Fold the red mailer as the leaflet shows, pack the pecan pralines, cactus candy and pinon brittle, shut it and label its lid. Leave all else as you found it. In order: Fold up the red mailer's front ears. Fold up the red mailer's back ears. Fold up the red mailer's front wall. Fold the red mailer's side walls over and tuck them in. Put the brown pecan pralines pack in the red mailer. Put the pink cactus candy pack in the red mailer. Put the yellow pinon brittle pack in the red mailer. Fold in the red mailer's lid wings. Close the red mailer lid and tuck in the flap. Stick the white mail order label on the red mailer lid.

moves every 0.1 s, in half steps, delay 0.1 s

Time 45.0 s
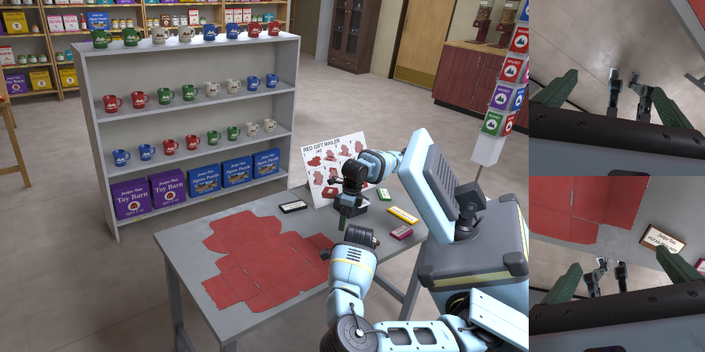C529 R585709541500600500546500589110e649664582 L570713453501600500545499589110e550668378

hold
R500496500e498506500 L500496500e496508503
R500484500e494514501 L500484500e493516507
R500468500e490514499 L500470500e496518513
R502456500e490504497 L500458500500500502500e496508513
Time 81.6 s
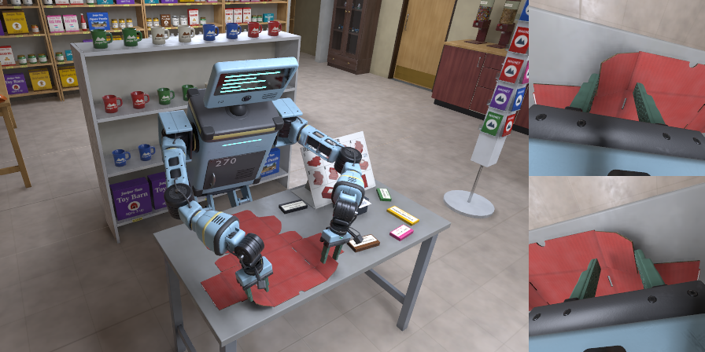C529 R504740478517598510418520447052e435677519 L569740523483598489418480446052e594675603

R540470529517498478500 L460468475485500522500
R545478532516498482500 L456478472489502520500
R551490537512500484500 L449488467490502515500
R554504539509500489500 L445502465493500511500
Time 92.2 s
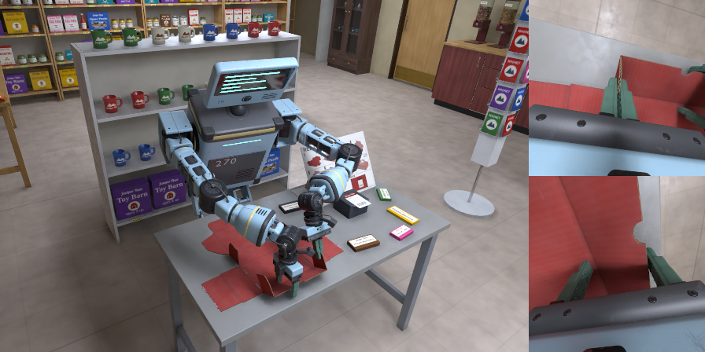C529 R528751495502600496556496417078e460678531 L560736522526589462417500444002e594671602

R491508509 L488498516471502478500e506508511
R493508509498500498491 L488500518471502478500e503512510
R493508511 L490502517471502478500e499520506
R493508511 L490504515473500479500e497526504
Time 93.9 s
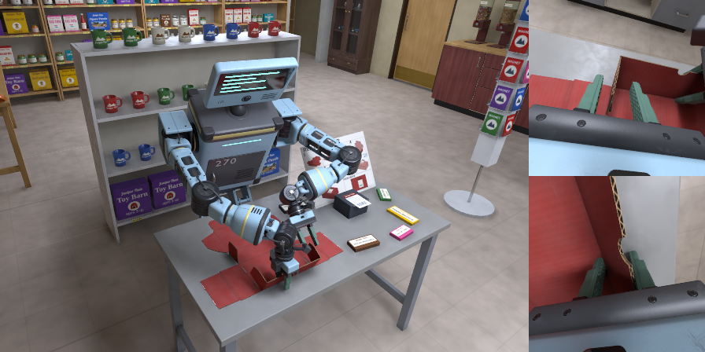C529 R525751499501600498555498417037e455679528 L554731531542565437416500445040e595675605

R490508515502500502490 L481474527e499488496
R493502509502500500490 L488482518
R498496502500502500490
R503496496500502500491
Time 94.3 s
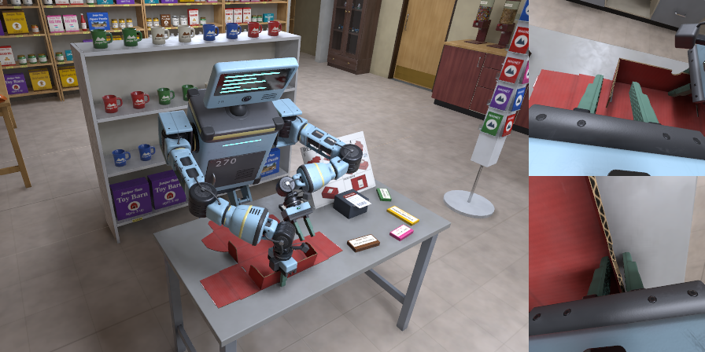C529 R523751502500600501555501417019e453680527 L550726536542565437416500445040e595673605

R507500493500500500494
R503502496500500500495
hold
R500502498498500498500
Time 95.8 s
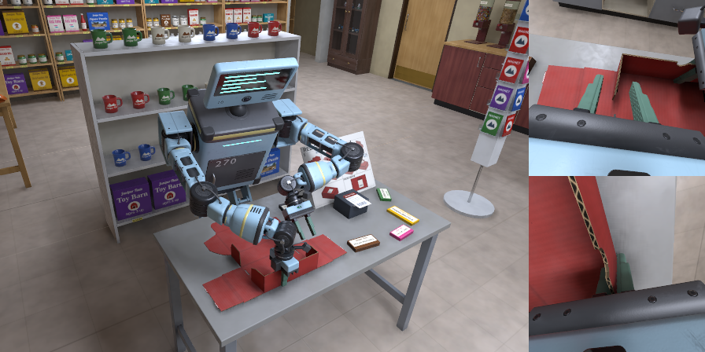C529 R527746496506599491555489417003e453677526 L554725539540563433410513459030e599669609

R529450460469500476500 L541486533515548464500e538446559
R523450463467500476500 L539486533515548462500e535450564
R520452469467500478500 L537488533515548462500
R517456478467500478500 L537488533517548463500
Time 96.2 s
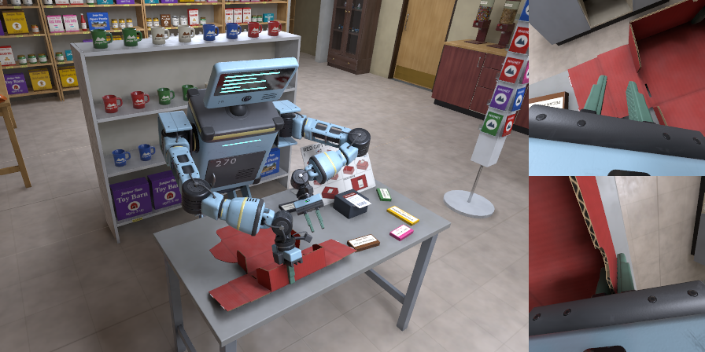C529 R532737489520594471551465422004e448673523 L562722545533561427408539492030e605660619

R513456480467500476500 L539488533517548461500
R508458487467500476490 L539488533515548462500e521492598
R505460491467500476500 L539488533515548462500e516506607
R502462498465500477500 L541492533515548462500e508506602
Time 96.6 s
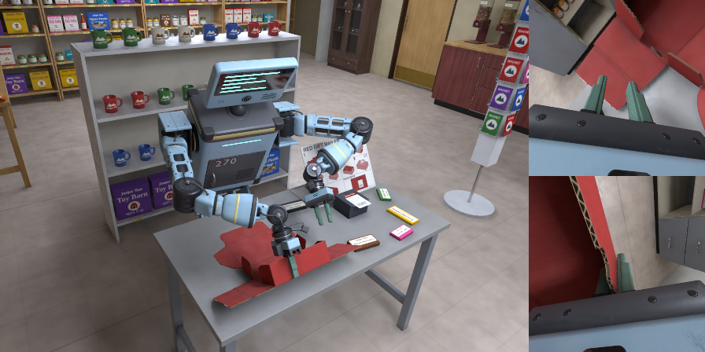C529 R534727486533580450544441433003e441670520 L570719553523562425427562529030e611655638

R498464502464500475500 L540494529513548462500e500504593
R493470505464500475500 L537496521509544458500e498506577
R489474510465500477500 L532498514504540453500e495512551
R486478516465500477500 L527500508497536448500e495516539
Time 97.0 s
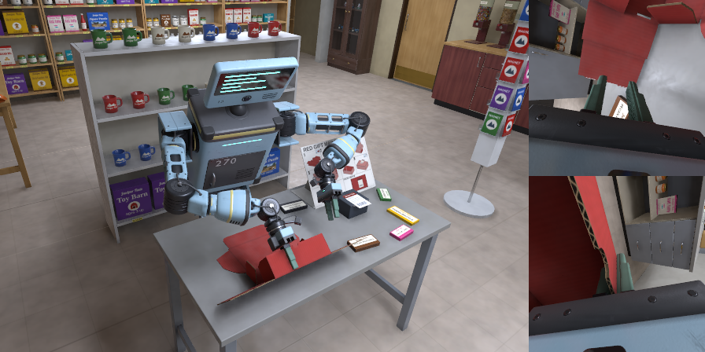C529 R533719487545560433533420450003e434671518 L579718558515562423464576554030e612656658

R483480522465502477500 L523500505491532447500
R479482527465502477500 L521500503487530447500
R476486531465500477500e483532506 L521500503487530447500
R472492534465502477500e485534508 L518500502487532445500
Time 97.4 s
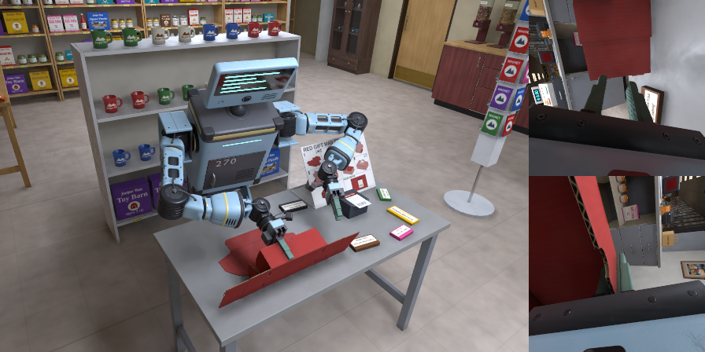C529 R528714494553530421516405475003e428678518 L584718560518547414517585550030e611659667

R473494538467500476500e489538510 L518502502487532447500e494516529
R471500540467500478500e491542511 L518502502489530447500
R473500540469500480500e494538513 L518502502489530447500
R481502525482502486500 L516502500487532447500
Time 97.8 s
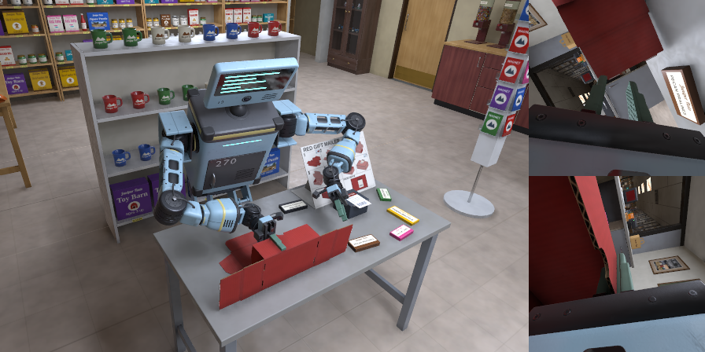C529 R523712502556504417502400497003e426684520 L588718560513534407556575536030e610662672

L518504502487532447500
L516504502487530447500
R500504500500500500500 L514504502487530447500
L516504502487532445500
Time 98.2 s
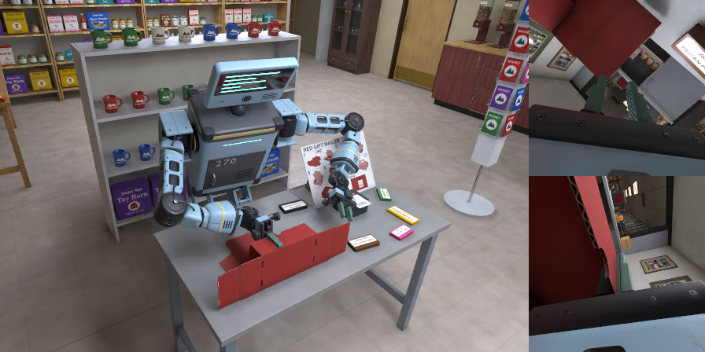C529 R522712504556497417498400502003e426687521 L592719560501521402587548511030e609663674

L516506502489532445500
L514506502489532447500
L512506502487530449500
L506504501492518469500
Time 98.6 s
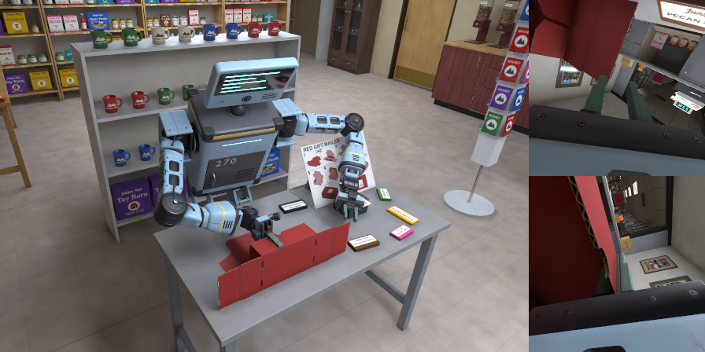C529 R522712504556497417498400502003e426687521 L595720561484515402598509485030e609663674

hold
hold
hold
L521504465
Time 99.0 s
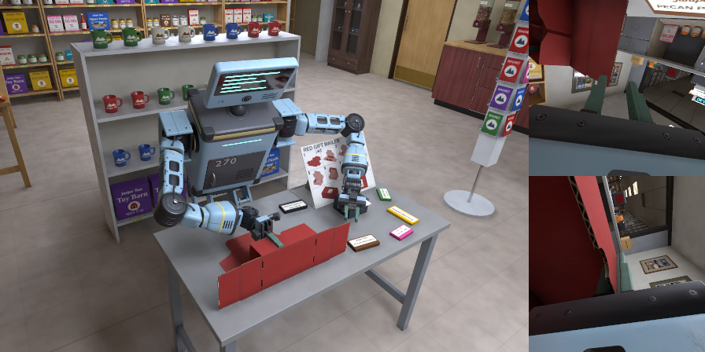C529 R522712504556497417498400502003e426687521 L595721561480514403598500480030e609663673

L541508430e515508429
R500504498 L527508416e513508418
L505504421e508508424
L479502446500500500500
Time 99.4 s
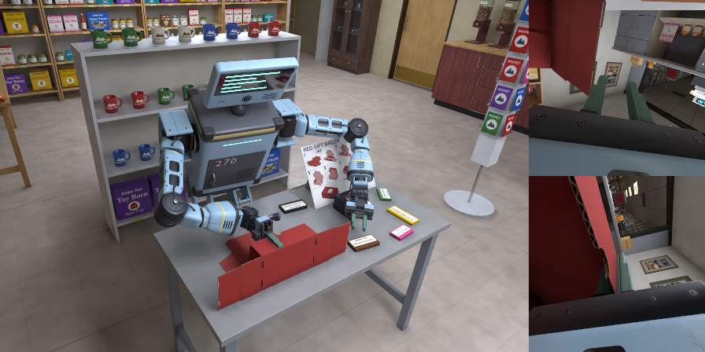C529 R522712504556498417498400502003e426687521 L601722546480514403598500480030e612665661

L460502475
L455502512
L451500539500500500503
L440498548
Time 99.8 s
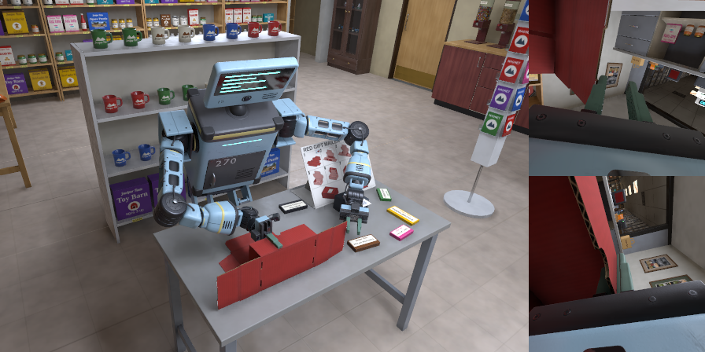C529 R521712504555497417498400502003e425687521 L591723546480514403598500480032e612667659

L434498549
L427498544
L421500539500502500505
L417502529
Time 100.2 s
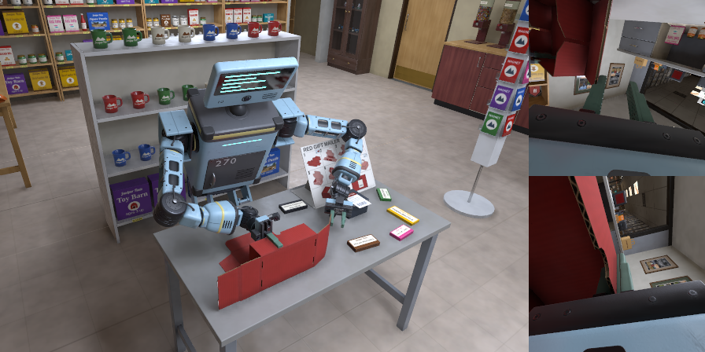C529 R521712504556498417499400501003e425687521 L578722555480514403598500480036e611667665

L416506519500500500504e501512480
L416506505500496500500
L419508497500494500510
L425510486500492500500
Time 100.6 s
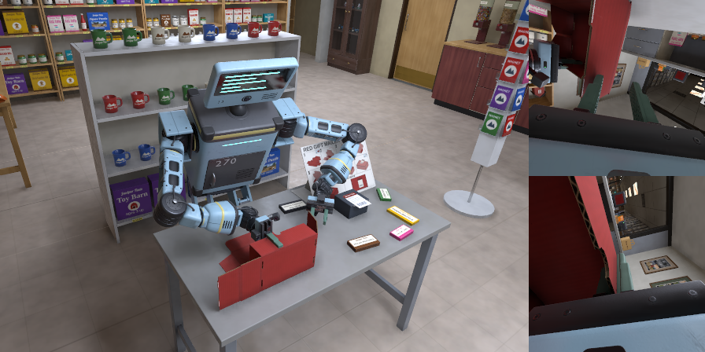C529 R522712504556497417498400502003e425687521 L560723558482514403598500482047e611670661

L434508475500492498514
L442508461e491532420
L453508454500500500515e488524425
L465506448e485520431
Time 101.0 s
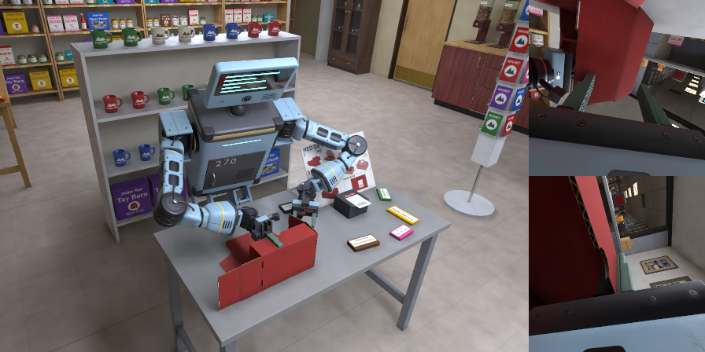C529 R522712504556497417498400502003e425687521 L546725552487514402599500487070e609678646

L473506447500500500512
L486508443502494500500
L498506444502488500497
L509504450500482500500
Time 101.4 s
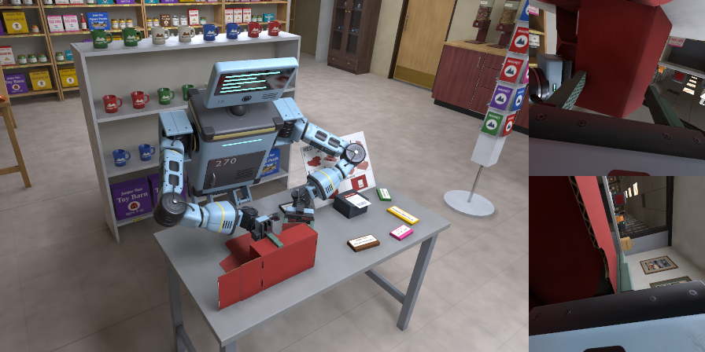C529 R522712504556497417498400502003e425687521 L541727540490514402599500490089e605683632

L514502456500474500485
L517500463500466500500
L518498471500462500481e467526450
L521500477500454500500e461532447
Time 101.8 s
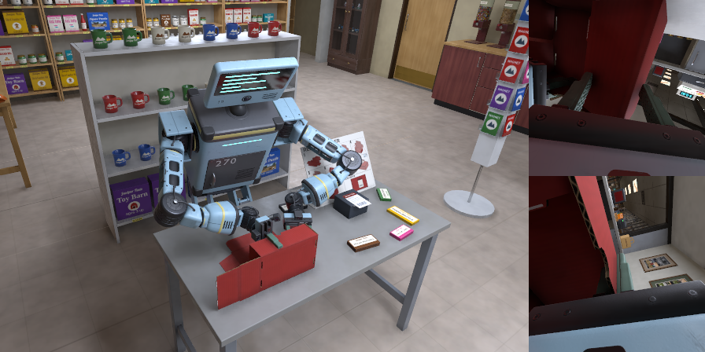C529 R521712503554497416498400502003e426687521 L544727532511514402599500511066e600688623

L517500479500450500490e450540446
L520500485500448500484e445542449
L519498491500452500490
L514498498500472500490
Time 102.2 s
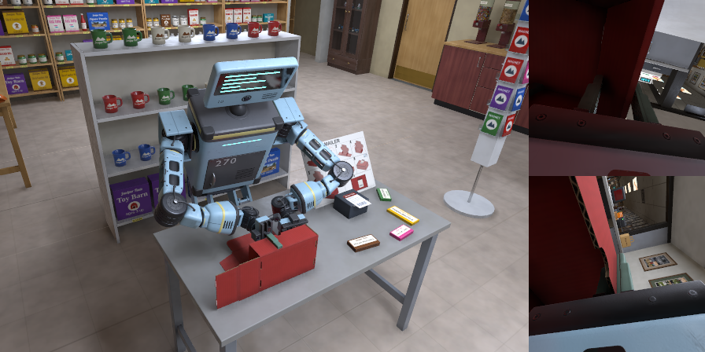C529 R521712503554497416498400502003e426687521 L548727529551514415586500551040e587698609

L515500504500490500490
L517500506498498500460
L515500506
L509500505
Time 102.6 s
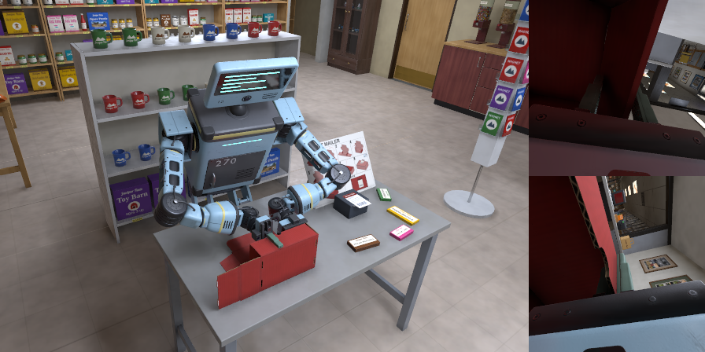C529 R522712504555497417498400502003e426687521 L551727530555514417583500555032e587698610

hold
L496500499500502500500
hold
hold
R502502502500500500527
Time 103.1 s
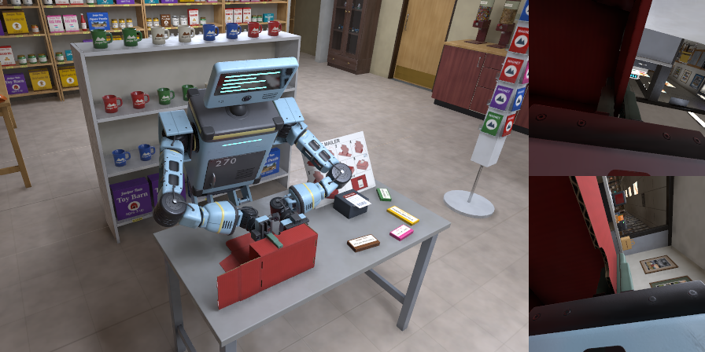C529 R521712504556497417498400502003e425687521 L552727531555514417583500555009e588698611

hold
hold
hold
hold
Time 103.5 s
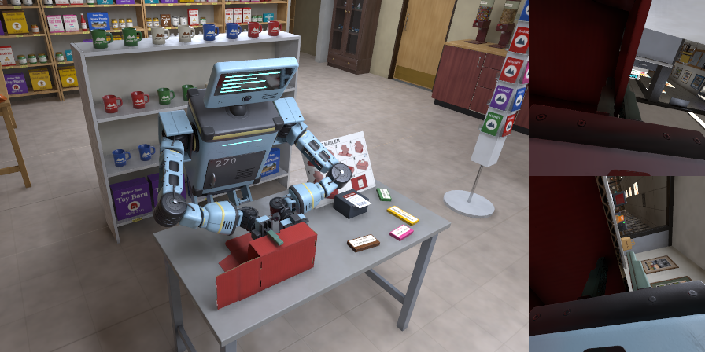C529 R522713504556498417498400502030e425687521 L552727531554514417584500555009e588698611

R500500500
R480500513
R444500534
R420502547e447506497
R412502548e445504499
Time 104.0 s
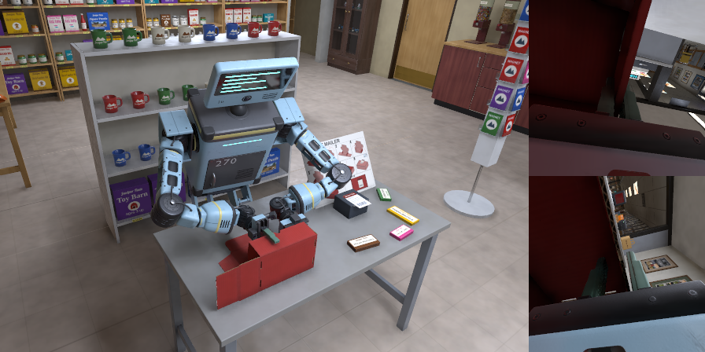C529 R516713508556498417498400502030e421688521 L552727530554514417584500555009e588698611

R419500531493496509500e437490496
R428500506481488525500e426464492
R437502482471480536500e416442489
R443502465467476543500e401438497
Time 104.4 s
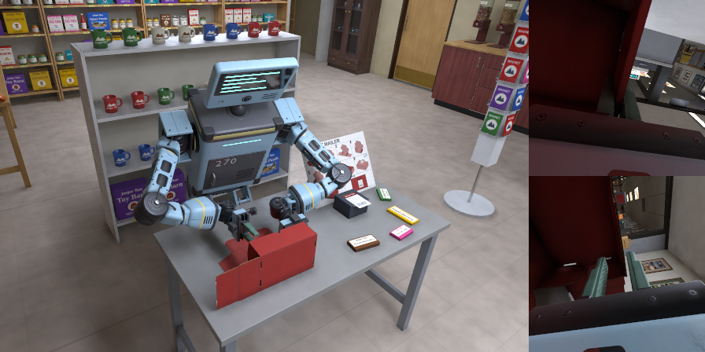C529 R497713514561498421510401511030e402681519 L552727531554514417584500555009e588698611

R446504459468476545500e383454516
R446504459468476545500e381462530
R444504459468474545500e388460539
R444504459466474547500e397458544
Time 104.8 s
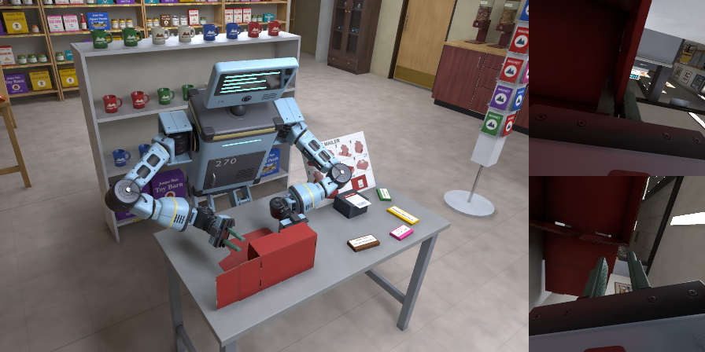C529 R484714506575503434538416539030e377671525 L552727531554514417584500555009e588698611

R447506455465474543500e415468546
R450508446463472537500e437472539
R456508443464472529500
R466510444468476520500
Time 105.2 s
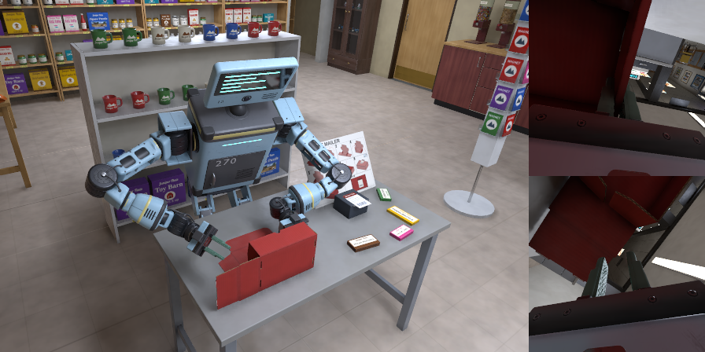C529 R473715495585512449549445568030e362665534 L552727531554514417584500555009e588698611

R474510443470478514500
R476510445469476512500
R476510445469476512500
R476512443467476512500
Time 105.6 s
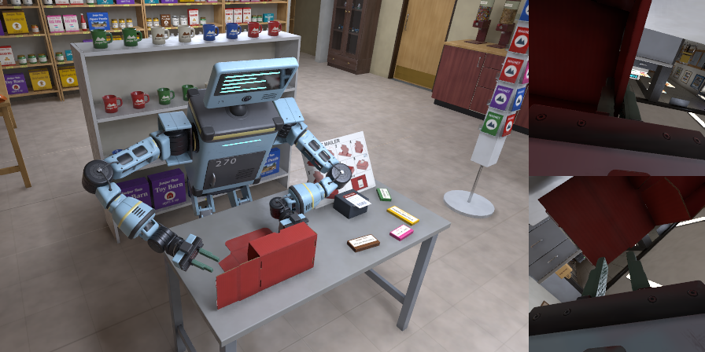C529 R466717483592512461540468586030e363664533 L552727531554514417584500555009e588698611

R473514435463472513500
R468516426460468516500
R474512445469476512500
hold
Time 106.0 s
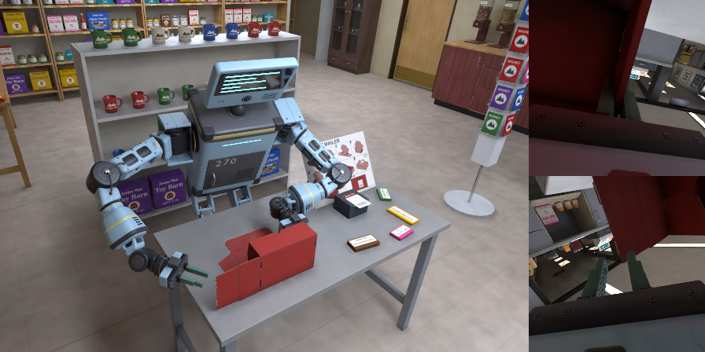C529 R460720469596513477524494597030e371662527 L552727531554514417584500555009e588698611

hold
R500500500
hold
hold
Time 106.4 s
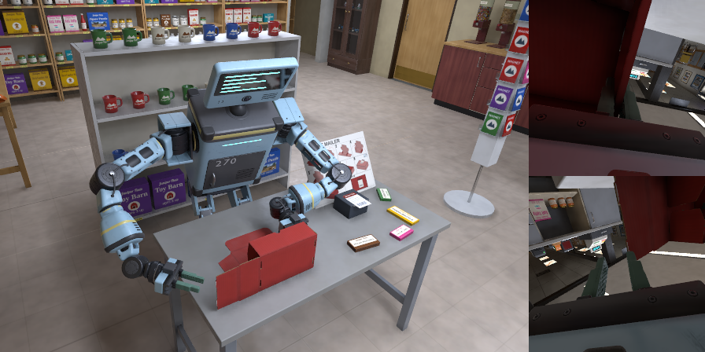C529 R458721467597514480520500598030e373663526 L552727531554514417584500555009e588698611

R512502482
R529506458500502500500
R547508457500504500500
R555508474
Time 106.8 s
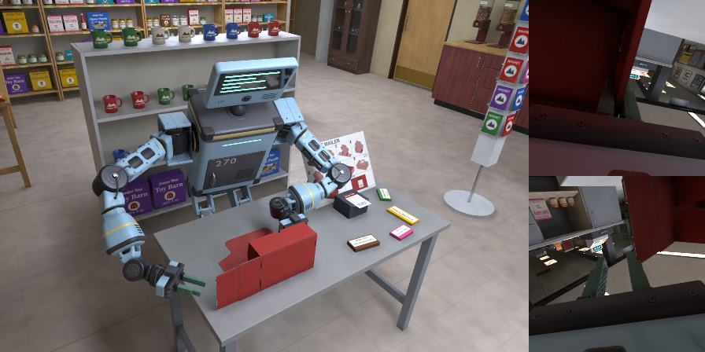C529 R461721462597514479521500598030e378664523 L552727531554514417584500555009e588698611

R550504499
R541502523
R516500540
R485500554500502500503
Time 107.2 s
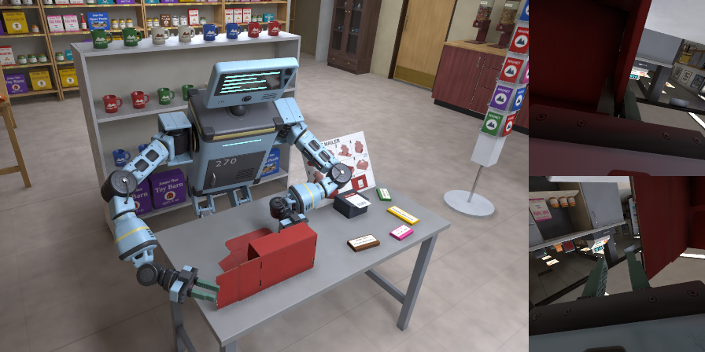C529 R472723461597514478522500598030e384666521 L552727531554514417584500555009e588698611

R475500568500500500500
R478500578
R485500583
R493502586500500500504
